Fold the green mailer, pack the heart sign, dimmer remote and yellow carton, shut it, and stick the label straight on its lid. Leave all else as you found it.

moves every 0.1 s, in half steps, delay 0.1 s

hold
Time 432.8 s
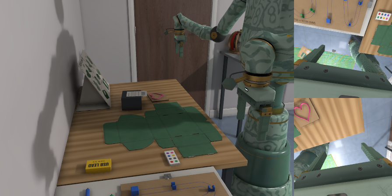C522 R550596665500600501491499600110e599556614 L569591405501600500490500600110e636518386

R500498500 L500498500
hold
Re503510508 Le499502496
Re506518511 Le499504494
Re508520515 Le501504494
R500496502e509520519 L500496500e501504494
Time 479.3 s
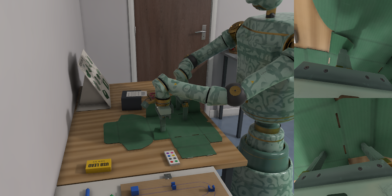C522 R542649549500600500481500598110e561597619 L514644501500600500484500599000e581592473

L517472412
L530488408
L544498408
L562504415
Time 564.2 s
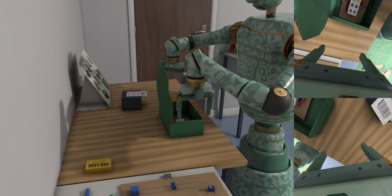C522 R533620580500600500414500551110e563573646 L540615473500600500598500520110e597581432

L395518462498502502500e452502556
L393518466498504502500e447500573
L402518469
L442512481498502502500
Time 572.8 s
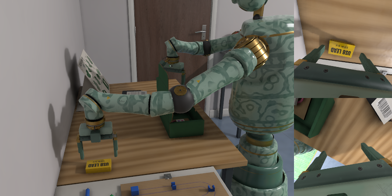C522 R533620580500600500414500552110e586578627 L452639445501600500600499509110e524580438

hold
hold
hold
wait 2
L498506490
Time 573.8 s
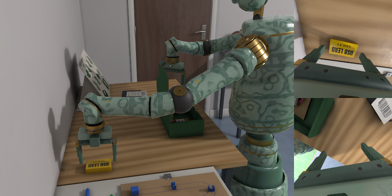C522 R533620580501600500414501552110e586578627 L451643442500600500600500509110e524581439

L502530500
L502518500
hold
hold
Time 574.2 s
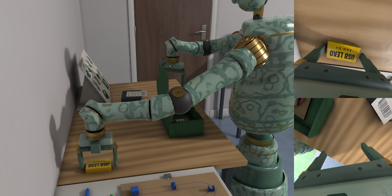C522 R533620580501600500414501552110e586578627 L451649442500600500600500509110e523582441

hold
L500498500500500500497
hold
L502498500500500500497
hold
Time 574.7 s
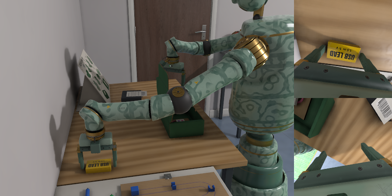C522 R533620580501600500414501552110e586578627 L451649442500600500600500509107e523582442

L500500500500500500497
L500500500
L502498500500500500497
L502498500
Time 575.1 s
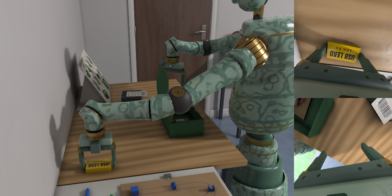C522 R533620580501600500414501552110e586578627 L451649443500600500600500509101e523582442

L500498500500500500497
hold
L502500500500500500497
hold
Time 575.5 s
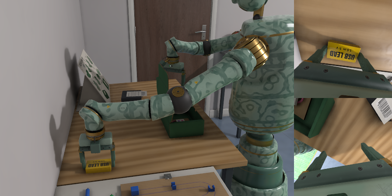C522 R533620580501600500414501552110e586578627 L451648442500600500600500509095e523582442

L500498500500500500497
L500498500
L502498500500500500497
hold
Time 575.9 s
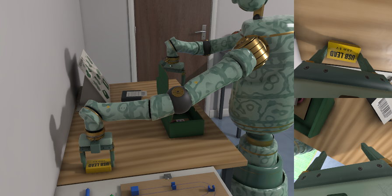C522 R533620580501600500414501552110e586578627 L451649443500600500600500509090e523582442

hold
hold
L500460500
L506424501
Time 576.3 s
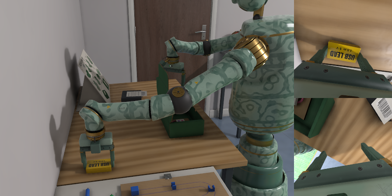C522 R533620580501600500414501552110e586578627 L451649442500600500600500509088e523582442

L534420509
L564434518500498500500e547480414
L589454527500496500500
L608472532502496498500
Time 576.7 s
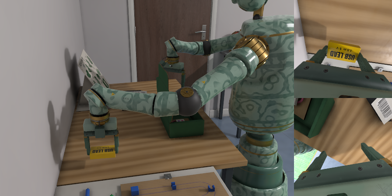C522 R533620580501600500414501552110e586578627 L458633444499600499600501509089e529578428

L615480535
L615480535502496498500
L615480535
L615480535501496496500
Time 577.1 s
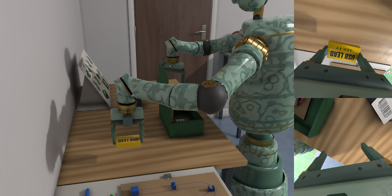C522 R533620580501600500414501552110e586578627 L482628451498600499599502512089e542567411

L615480535501496496500
L606482532502496498500
L568488520
L525496506
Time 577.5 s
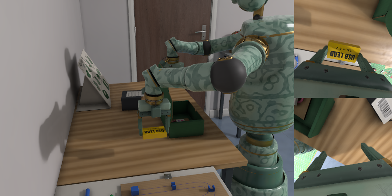C522 R533620580501600500414501552110e586578627 L505624459498600499599502515089e550549405

L504500499
hold
hold
R502498502 L499498504 B500500501
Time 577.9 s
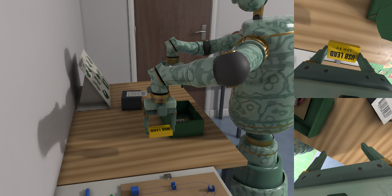C522 R532620580501600500414501552110e586578627 L508623459499600500599501516089e551546404

R501498504500502500500 L493498507500502498500 B499499504
R501500508 L489500510 B498498507
R504500512500504500500 L488500514500504500500 B498497509
R504498514500506500500 L484498517500506502500 B498497511
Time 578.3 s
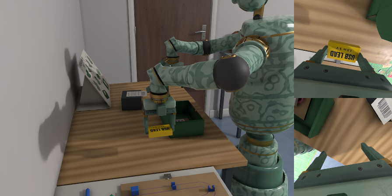C522 R532620580501600500414501551110e585578628 L508623460500600500599500516089e552550404

R504498514500506500500 L481498519500506502500 B497496513
R504500516500506500500 L477500522500506500500 B496495516
R505498519500506500500 L476498526500506500500 B496495518
R505498521500508500500 L474498528500508500500 B496494519
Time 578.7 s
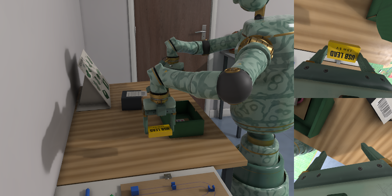C522 R533620580501600500415501552110e585578629 L508623460500600500599500515089e554560404

R505500521500508500500 L470500529500508500500 B495494520
R506500523500508500500 L470500531500508500500 B495494521
R506498523500510500500 L470498531500508502500 B495494522
R506498523500510500500 L466498532500510502500 B495493523
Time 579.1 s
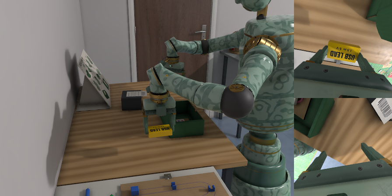C522 R533620580501600500414501552110e583577631 L508623460500600500599500515089e558571407

R506500523500508500500 L467498534500510500500 B495493523
R506500525500508500500 L469500533498508500500 B495493522
R506498523500510500500 L468500531498508502500 B495494522
R506498523500510500500 L470498531500508502500 B495494521
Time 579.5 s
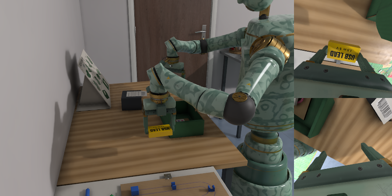C522 R533620580501600500414501552110e581577633 L508623460500600500599500515089e561578412

R505498521500508500500 L474498528500508500500 B495494520
R505500519500506500500 L476498526500508500500 B496495518
R505500517500506500500e509506509 L475498524500506500500 B496495517
R504500514500506500500 L477500520500506500500 B496495515
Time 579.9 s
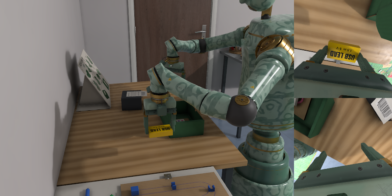C522 R533620580501600500415501552110e580576634 L508623460500600500599500515089e564581415

R504500514500506500500 L483500519500506502500 B497496513
R504498512 L488498516500504502500 B498497510
R501498508500502500500 L489500510500502500500 B498498508
R501500506500502500500 L493500507500502500500 B499499505
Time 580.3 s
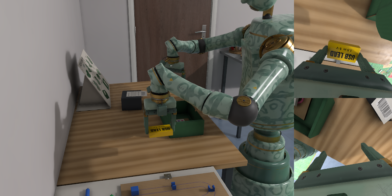C522 R533620580500600500415501552110e579577635 L508623460500600500599500515089e566583418

B500499502
hold
L500498500
R502498500
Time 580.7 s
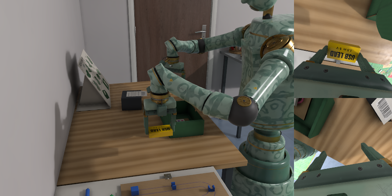C522 R533620580501600500415501552110e578577635 L508623460500600500599500515089e567583419

hold
hold
L509498503
L549490515500498500500
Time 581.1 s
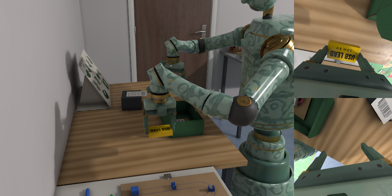C522 R533620580501600500415501552110e578577635 L508623460500600500599500515089e567583419

L591482526500496500500
L612478531500494500500
L615480537
L605486550
